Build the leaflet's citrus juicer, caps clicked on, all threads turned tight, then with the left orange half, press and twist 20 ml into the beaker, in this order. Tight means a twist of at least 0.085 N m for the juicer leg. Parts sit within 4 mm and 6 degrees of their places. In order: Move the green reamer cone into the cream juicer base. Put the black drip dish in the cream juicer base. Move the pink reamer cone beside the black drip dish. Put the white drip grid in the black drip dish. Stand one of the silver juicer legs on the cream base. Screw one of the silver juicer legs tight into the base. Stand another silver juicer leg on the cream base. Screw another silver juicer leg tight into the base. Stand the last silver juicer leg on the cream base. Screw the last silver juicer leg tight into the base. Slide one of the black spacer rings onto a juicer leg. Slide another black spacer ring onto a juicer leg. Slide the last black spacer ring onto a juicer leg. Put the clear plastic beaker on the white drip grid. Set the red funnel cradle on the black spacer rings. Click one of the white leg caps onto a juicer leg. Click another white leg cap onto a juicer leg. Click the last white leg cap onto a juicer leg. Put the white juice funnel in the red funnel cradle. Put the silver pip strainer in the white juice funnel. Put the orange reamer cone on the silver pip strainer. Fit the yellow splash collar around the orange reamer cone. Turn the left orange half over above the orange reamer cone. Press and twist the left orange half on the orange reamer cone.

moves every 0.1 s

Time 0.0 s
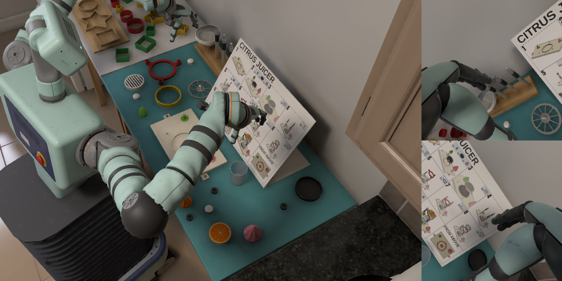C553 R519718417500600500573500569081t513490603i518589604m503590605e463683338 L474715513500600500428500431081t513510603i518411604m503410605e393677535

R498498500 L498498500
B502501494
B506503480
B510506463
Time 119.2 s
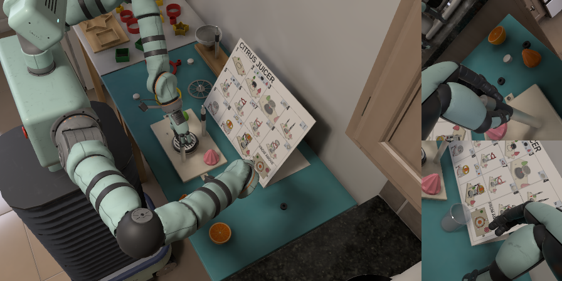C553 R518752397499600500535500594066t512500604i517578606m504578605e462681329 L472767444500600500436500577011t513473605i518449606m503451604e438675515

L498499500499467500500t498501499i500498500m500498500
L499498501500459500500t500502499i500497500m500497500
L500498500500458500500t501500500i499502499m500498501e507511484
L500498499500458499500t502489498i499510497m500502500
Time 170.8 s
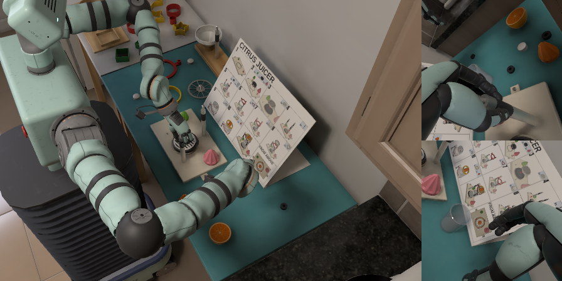C553 R518752398499600500535500594066t512500604i517578606m504578605e462682328 L471767444499600502426498567008t514470604i518448605m503451605e436705527

L499497500498532499500t501489496i499507497
L499497500498511499500i499507498m501503498
Li500506498
Lt500486495i500508497m500503498
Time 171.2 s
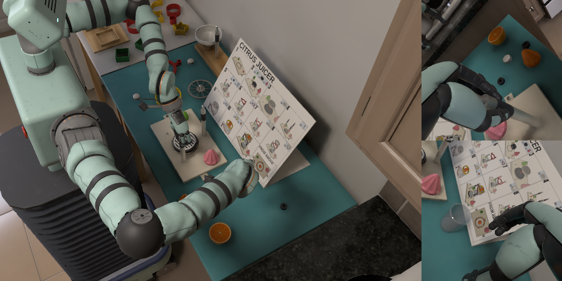C553 R518752398499600500535500594066t512500604i517578606m504578605e462682328 L472767444500600500440500580009t514471604i518448605m503452605e435702530

Lt500489497i500507498m500503499
L498498499500501500500t500496499i499502500m500501500
L498498499500499500500t500501500i499499500m500499500
L498498500500484500500t500501500i500498500m500498500
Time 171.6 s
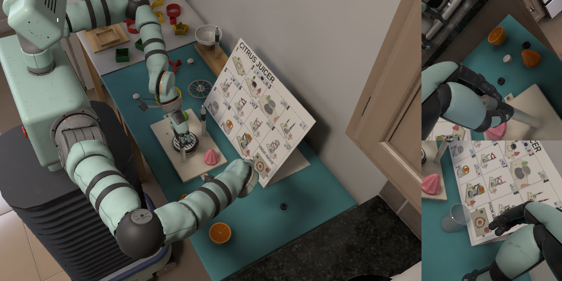C553 R518752398499600500535500594066t512500604i517578606m504578605e462682328 L472767444500600500437500577011t514472605i517447605m503451605e435702530

L498499500500468500500t500502500i500498500m500498500
L499498499500460500500t500502500i500497500m500498500
L500498499500458499500t499498500i500502500m501500500
L500499500500457499500i500504500m501500500
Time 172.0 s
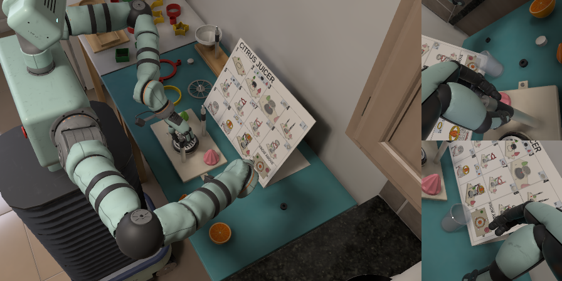C553 R518752398499600500535500594066t512500604i517578606m504578605e462682328 L472767444500600500404500529013t513473605i518446605m503449605e437706524

L499499500500457499500e512498468
L499498500501458499500t500495499m500501500
L500498500501461499500t502485495i500507497m500504498
L500498500501475499500t503477490i499513495m500507497
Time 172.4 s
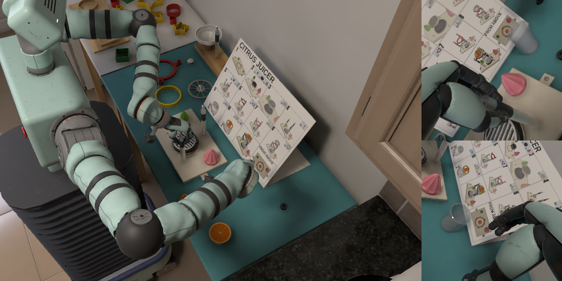C553 R518752397499600500535500594066t512500604i517578606m504578605e462682329 L472767443500600499404500472009t512471604i518449605m504450605e441705511

L499498501501495499500t504478491i499512495
L499497502500521500500m500507498
L499498502500543500500t504480492
L499498502500553500500t503481492i500511496m500506498e486506541
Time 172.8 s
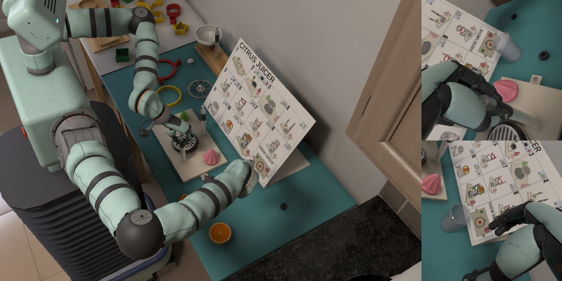C553 R518752398499600500535500594066t512500604i517578606m504578605e462682329 L471767444499600500401499511008t513470604i517449605m503451605e439707517

L499498501500555500500t502482493i500510496m501504498
L498498500500555500500t501484494i500509497
L498498500499551499500t500485495m501503498
L499497500498532499500t500486495i499509497m500504498
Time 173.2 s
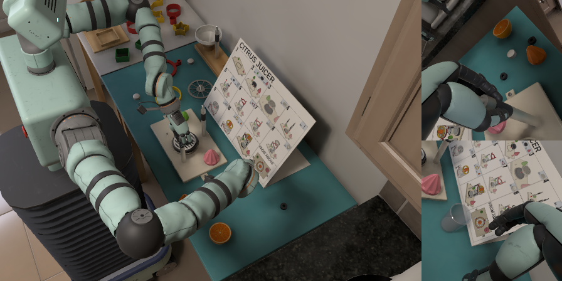C553 R518752398499600500535500594066t512500604i517578606m504578605e462682328 L471767444500600501436500577009t513470604i518449605m504450605e435704529

L499497500498511500500
L499497500499502500500
hold
hold
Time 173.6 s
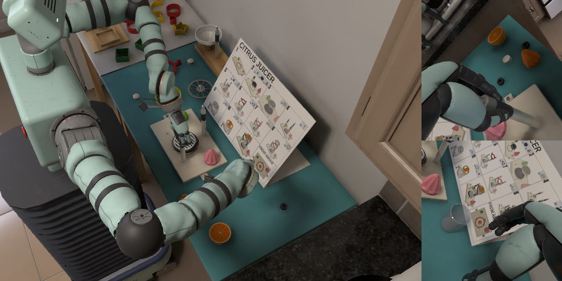C553 R518752398499600500535500594066t512500604i517578606m504578605e462682328 L471767444500600500440500580009t513471604i517449605m503451605e434703530

L499498500500501500500t500489496i500506498m500503499
L499498500500499500500t500496499i500502500m500501500
L498498500501484500500t500501500i500499500m500499500
L499498500500468500500t500501500i500499500m500498500
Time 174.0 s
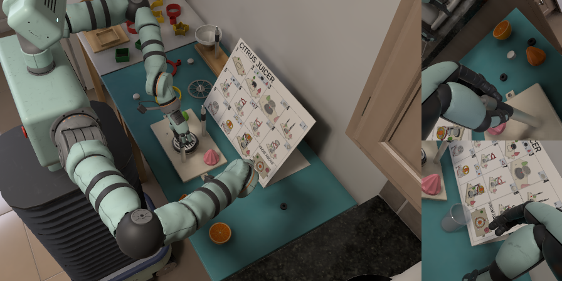C553 R518752398499600500535500594066t512500604i517578606m504578605e462682328 L471767444500600500428499569012t513472605i518447605m503449605e435704530

L499498500500460500500t500502500i500498500m500498500
L499498500500458499500t500496499i500502500m500501500
L499499499500457499500t501486496i500508498m501504499e511503473
L499499499500457500500t502477491i499514495m501508497
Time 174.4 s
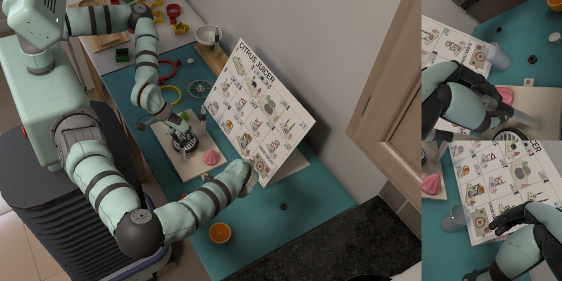C553 R518752398499600500535500594066t512500604i517578606m504578605e462682328 L471767444499600499401500513009t512471604i518449605m504450605e438707522

L500499500501458500500t504472487i499516493m501509496
L500498500501461499500t505476489i499514494m500507496
L500498501501476499500t505477490i499513495m500507497
L500498501501495499500t505479491i499511496m500506497
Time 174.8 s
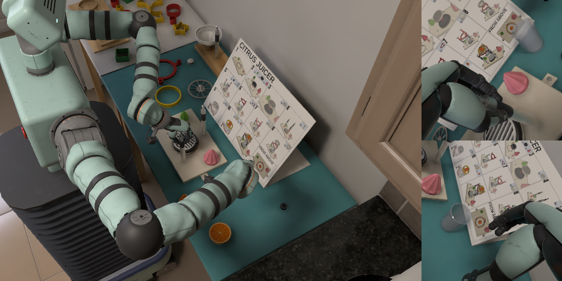C553 R518752397499600500535500594066t512500604i517578606m504578605e462682329 L472767443500600499405500470008t511471604i517449605m503451604e441705509

L499498501501521500500t504480492i500510496m500506498
L499499501500543500500t504482493i500510497m500505498e490509536
L499499501500553500500t503483494i500509497
L499499501500555499500t503485494i499508497m501504498
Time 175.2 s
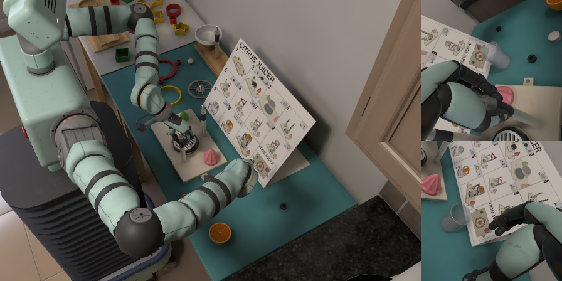C553 R518752398499600500535500594066t512500604i517578606m504578605e462682329 L471767444499600501405499531008t513470604i518449605m503451605e438707521

L499499501500556500500t502486495i499508497
L498499500500552500500t502487496i499507498m500503499
L499498500498532499500t502486495i499509497e497487508
L499498500498512499500t502484495
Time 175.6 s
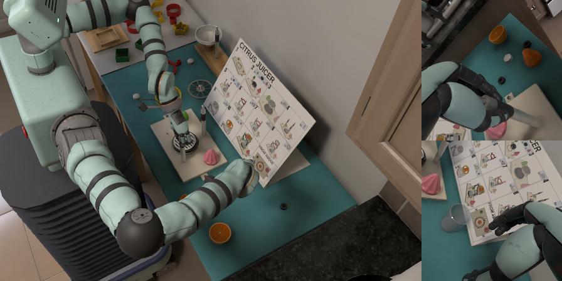C553 R518752398499600500535500594066t512500604i517578606m504578605e462682329 L472767444501600500439500579009t513471604i517449605m503451605e435703530

Lt502484494
Lt501485495i500508497
Lt501489496i500506498m501502499
L499499500500501500500t500496499i500502500m500501500
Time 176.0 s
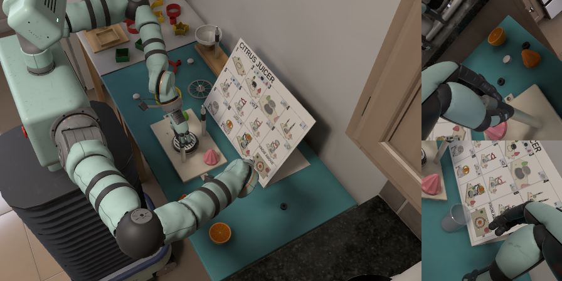C553 R518752398499600500535500594066t512500604i517578606m504578605e462682329 L472767444501600500440501580009t513471604i517448605m503451605e435702530

L499499500500499500500t500501500i500499500m500499500
L498499500500483501500t500501500i500499500
L498499500500467501500t500501500i500498500m500498500
L499499500500460500500t500502500i500498500m500497500
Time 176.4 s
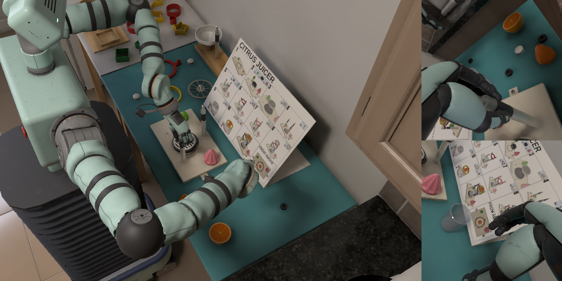C553 R518752398499600500535500594066t512500604i517578606m504578605e462682329 L471767444499600500418499557013t513473605i517446605m503449605e435704529

L500498500500458499500t500499500i501500500m501500500
L499498500500458499500t501489497i500506498m501504499
L499499500501458499500t502479492i499513495m500508497
L500499500501457499500t504470486i499518493m500510496
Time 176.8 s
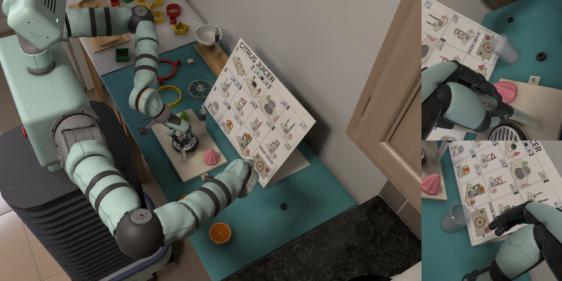C553 R518752398499600500535500594066t512500604i517578606m504578605e462682329 L471767444500600499400500498008t512471604i518449604m503451604e439707518

L500498500501460499500t504472487e511490463
L500498500501476499500t504474487i499515494m501507497
L500498501501495499500t504476489i498513495
L500498501500521500500t504479491i498511496m501506497
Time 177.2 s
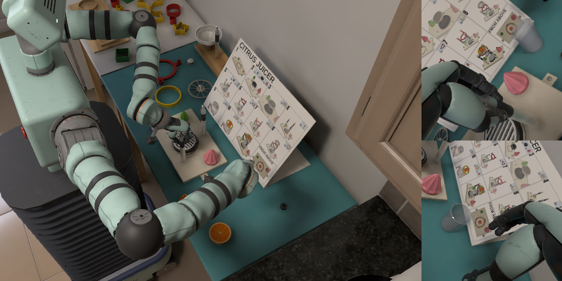C553 R518752397499600500535500594066t512500604i517578606m504578605e462682329 L471767443500600500403500475008t512470604i518449605m503451605e442705509

L500498501500543500500t504482493i499510497m500505498
L499498501500553500500t504484494i500508497m500504498
L499499501500555500500t503486495i500507497m500503498e486499537
L499499500500555500500t501488496i499507498m501502499
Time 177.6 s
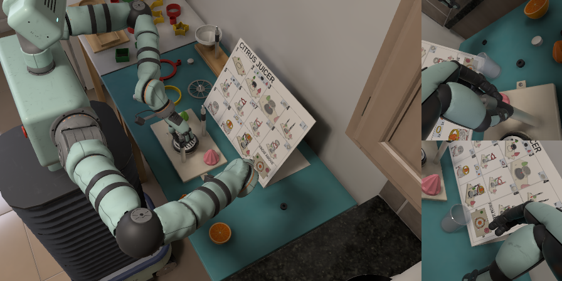C553 R518752398499600500535500594066t512500604i517578606m504578605e462682329 L471767444499600501414499550008t513470604i518448605m503451604e436707525

L499498500499552499500
L499498500498532499500t501485495i499509497m500504499
L499498500499511499500t502485494m500504498
hold
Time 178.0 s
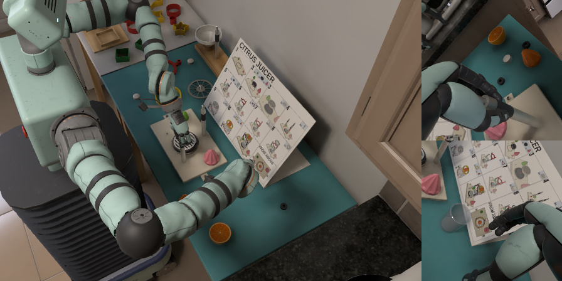C553 R518752398499600500535500594066t512500604i517578606m504578605e462682329 L471767444501600500439500580008t513471604i518449605m503451604e435703530

Lt502486495i500507498
Lt501489496i500506498m500502499
L499498500500501500500t500496499i500502499m500501500
L499498500500498500500t500501500i499500500m500499500
L498499500500479501500t500501500i500499500m500499500
